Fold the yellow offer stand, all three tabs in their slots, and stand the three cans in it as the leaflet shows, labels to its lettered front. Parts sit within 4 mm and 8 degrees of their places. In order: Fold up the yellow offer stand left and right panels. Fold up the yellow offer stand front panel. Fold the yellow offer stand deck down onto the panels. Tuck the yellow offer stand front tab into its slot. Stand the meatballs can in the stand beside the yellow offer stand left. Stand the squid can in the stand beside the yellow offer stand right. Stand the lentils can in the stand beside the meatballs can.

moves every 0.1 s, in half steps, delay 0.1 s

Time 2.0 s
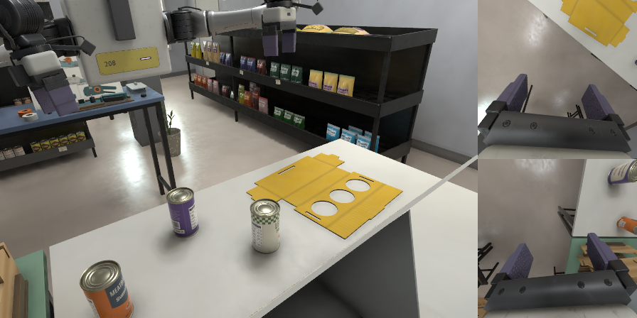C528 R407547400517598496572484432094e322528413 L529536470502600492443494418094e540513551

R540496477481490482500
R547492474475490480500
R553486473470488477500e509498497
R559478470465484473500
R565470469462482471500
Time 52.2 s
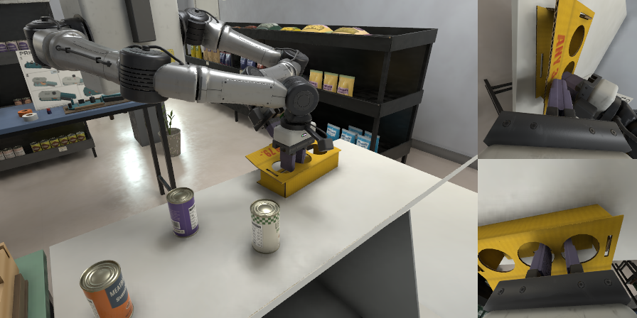C528 R529595414496600504424500436024e451533409 L525587433543569442542428445000e546557531

L486538493500520500500
L492538490500522500500
L497536486502520501500
R498498506503502502500 L501534488501516503500
R497498508503502502500 L502532487499510502500
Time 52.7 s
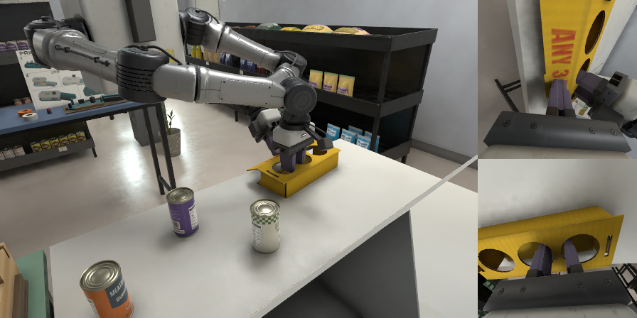C528 R530596414499600501424500435024e450533407 L525595431534569436532428438000e545559533

R497500508 L505528486499506502500e498502496
R496500509505502503500 L506522485
R495498511505502503500 L507520483
R495500511502502504500 L507518483
R496502512498500499500 L505518486
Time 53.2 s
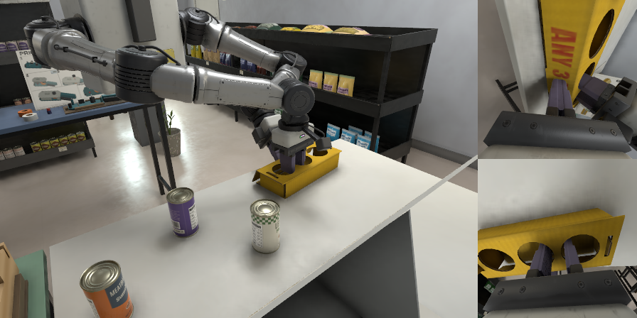C528 R530596413501600499423500436024e450533407 L526598429533569435530428438000e545559533

R496508512493496495500 L508514491
R498514511492496494500 L507512493
R496520512493494495500 L506510495
R498522511 L507506497500500500500
R498522511495494497500 L506500499
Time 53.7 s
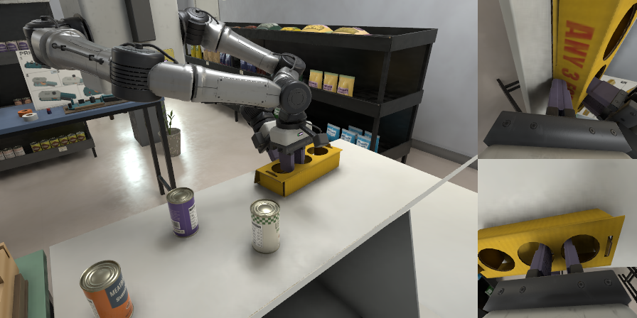C528 R530596413504600495422500437024e449531405 L525602428532570436531428438000e544561532

R499522509 L502496501
L499494504e498508506
R500522507 L497492508e494514508
R500520507 L496488509e495512511
R499516504 L493490510
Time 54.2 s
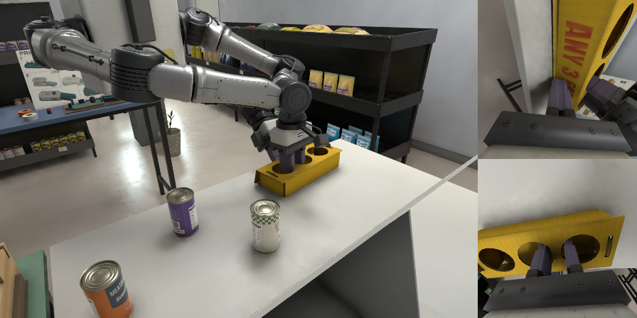C528 R530597413505600495423501436024e449532405 L525600429532570436531428438000e543563534

R499510504 L494492508
R499508504 L498494503
R499508504497498501500
hold
hold
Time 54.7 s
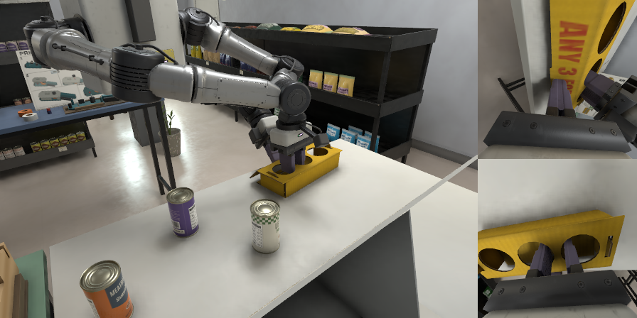C528 R530597413506600494423501436024e449532405 L524599431532570436531428438000e543563535

R498502503504500505500 L504496498
R499498502510500510500 L505492496500502500500
R499492504514500515500 L508488496
R498492506516498516500 L508488496
R498494506512498511500 L506496495
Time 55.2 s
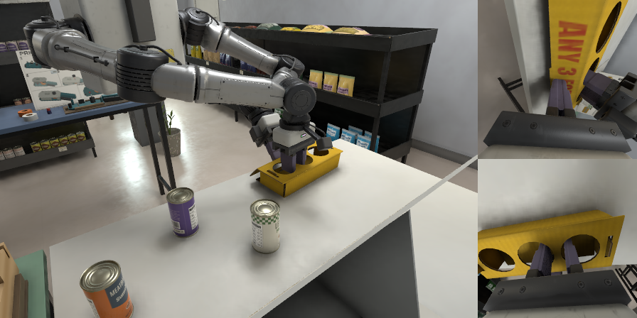C528 R530595413498600502423500437024e451533409 L524597430531570435530428437000e544562534

R495498507508498506500 L508504491
L510508490
L511510488
L514510487
R496498509503496502500 L515512486
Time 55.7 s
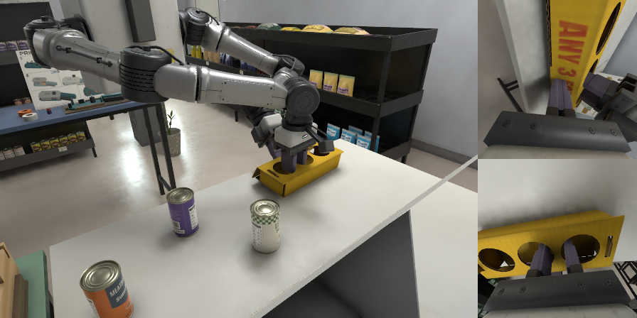C528 R530596413497600504422500438024e451533409 L525598428531570435530428437000e544562533

R495498511503496502500 L515512486
R494498515503494502500 L514510487
L512508489
hold
hold
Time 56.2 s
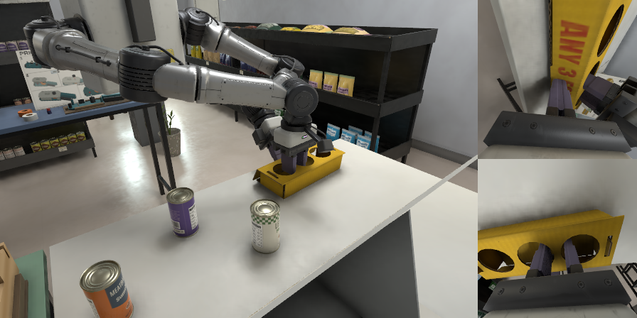C528 R530596412498600500421499439024e451533409 L526599428531570436530429437000e543563533

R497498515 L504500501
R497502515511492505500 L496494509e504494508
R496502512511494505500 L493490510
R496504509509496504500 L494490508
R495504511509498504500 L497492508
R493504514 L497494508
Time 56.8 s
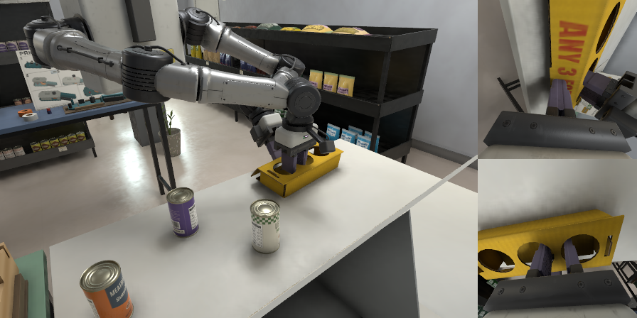C528 R530596413495600504423499437024e452533410 L524597430531570435530428437000e544562534

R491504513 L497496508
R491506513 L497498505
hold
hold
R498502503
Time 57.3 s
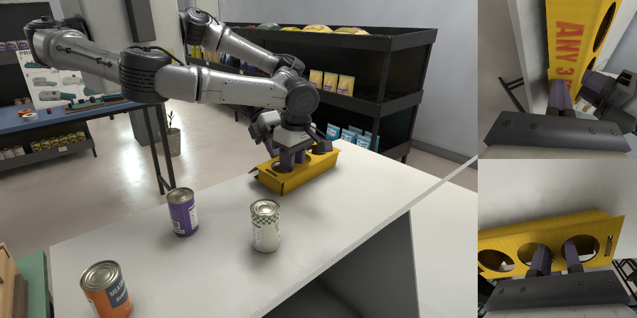C528 R529596415494600507423500437026e451534409 L523596431531570435530428437000e544562535

hold
R500500500502500501510 L502498501500502500530
L509490511506508499500
L519482525512518496500
L530470540519528494500
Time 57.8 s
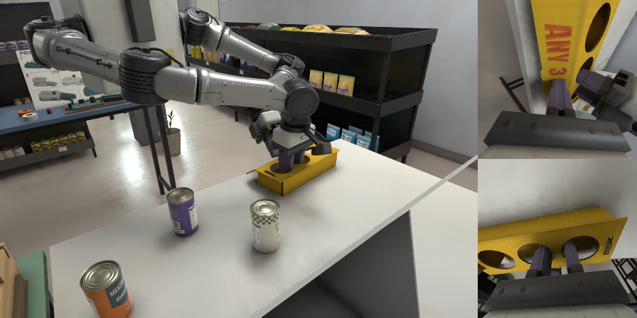C528 R528596415494599508423500436024e451534409 L525594433529571436527430434006e546558538

R502500501498500499500 L536464547525536493540e532424542
R503502499492500494500 L541464543529540493537
R502502497485500487500 L542470534530544492500
R501504496481500485500 L541480518530544492500
R499504497481500485464 L538488505532544493500
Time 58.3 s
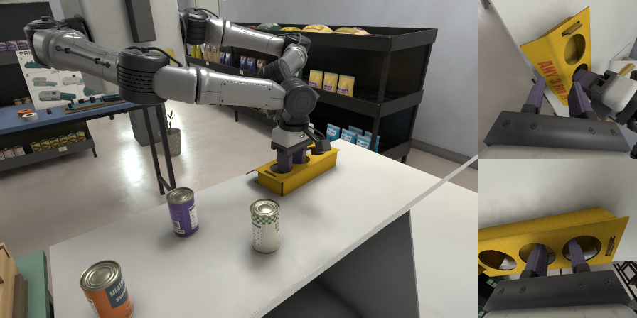C528 R529597415500600500423500436036e449532406 L535586443514584447495448415051e553540545

L539492496533544491500
R501500498497500498500 L539494496531544490500
L539494496530544492500
L540494498530544492500
L537498492530544492500
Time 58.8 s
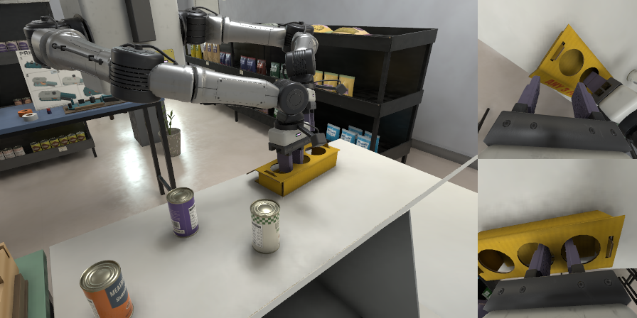C528 R529597415505600493423500436025e448532405 L546584443504596471456475414056e554532536

R500500500 L533504484530542492500e495478441
L524514475526538491500
R500500500 L518518471523532492500
L511518474518526495500
L508514478512518496500
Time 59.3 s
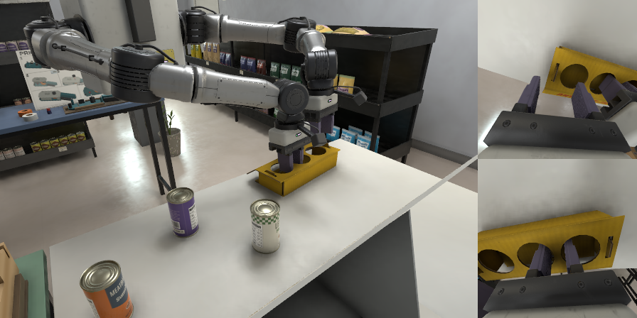C528 R529597415505600493423500436024e448532405 L553587437504600494427499432056e551530520

L505508489507510497500
hold
L500500500
hold
hold
L500524500498500499500
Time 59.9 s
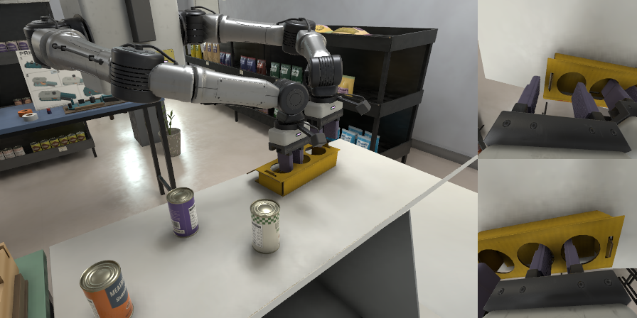C528 R529597415505600493423500436024e448532405 L554588435505600498423502437056e550530517

L500546500
L500558500
L500556500
L500548500
L498536499
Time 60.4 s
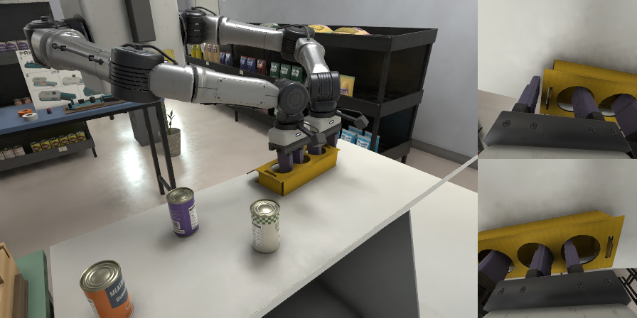C528 R529597415505600493423500436024e448532405 L554601435505600497423502437056e549537516

L500524500
L500518500
L500520500
L500524500
R500498500505500503500 L501524503501498496500
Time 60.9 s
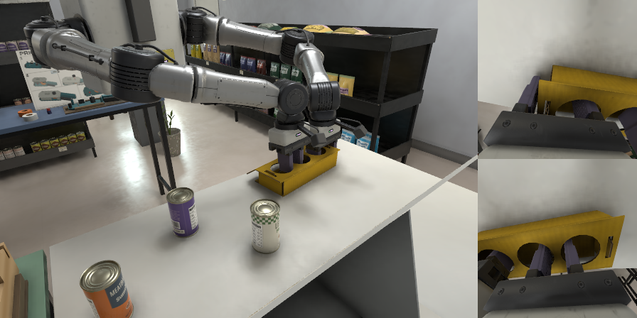C528 R529597415505600493423500436024e448532405 L554604435504600497422501437056e548538516

R499496502510500507500 L501524503
R499494502512500511500
R499492502514500512500
R499492502514500512500
R498494503510500510500
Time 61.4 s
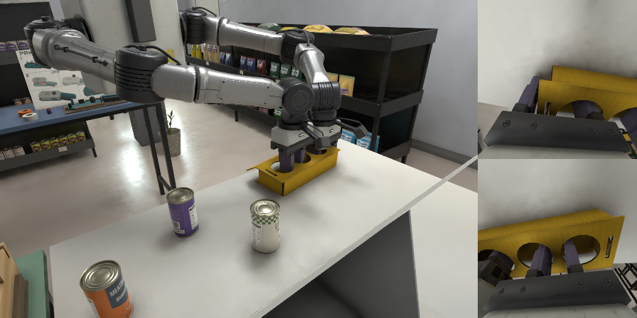C528 R529596415498600502423500436024e450533407 L554604435503600496422500437056e548538516

R499496502507502505500
hold
R499500502500500500500
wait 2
L499506502
L499486502
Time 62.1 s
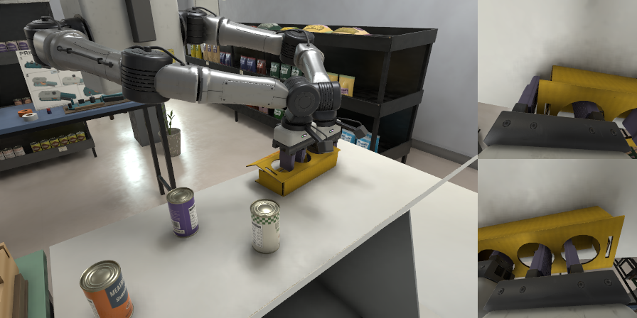C528 R529595415494600507423500436024e452533410 L554604435504600497423501437056e548538516

L499456502
L502432501
L503426499
L501430503499496502460
L487440523488480504460
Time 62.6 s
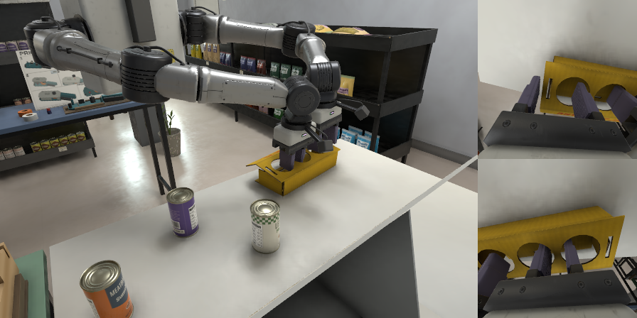C528 R529595415494600507423500436024e452533410 L554588435506600496424502435056e550531518

L476454542474462506460
R499502502 L466474542468454507500e517496585
L461492529469452510500e510504570
L458502515469452510460
L459506510467452509462
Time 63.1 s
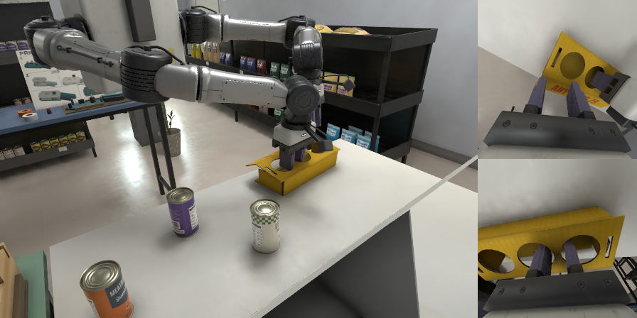C528 R529595415494600507423500436024e452533410 L545582443506596472456477413029e554531537

L458506512467452509500
L456508514467452509500
L459508510467452509500
L459510503467452509500
L458516483469452510500
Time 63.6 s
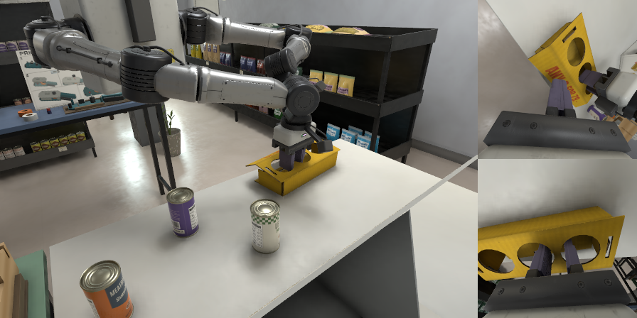C528 R529595415494600507423500436024e452533410 L534583446517584448499448415000e553539547

L457522463470452508500
L460524453471458507500e481558450
L464522453474462506500
L475518463479470505500
L481516475486480503500
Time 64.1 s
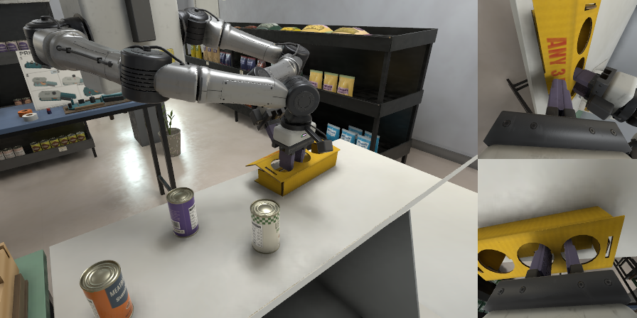C528 R529595415494600507423500436024e452533410 L524589435533571438531430436000e548555535

L491520484493498503500
R499502502498500499500 L500526490497510501500
L506528495500510500500
L506524492
L507520490e500500493
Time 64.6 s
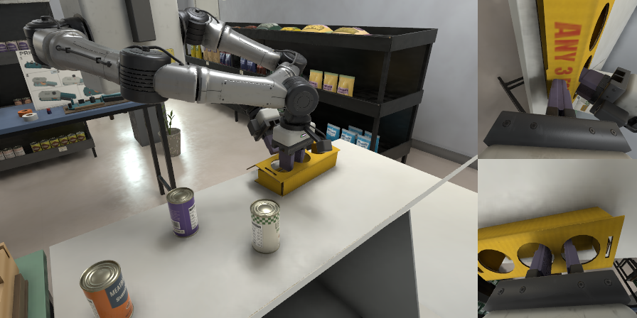C528 R529596415495600506423500436024e451533409 L523595432532569435530428438000e546558535

L507518490
R498498503 L510518490
L510518490
R495498507503500502500 L510516490
L508512488
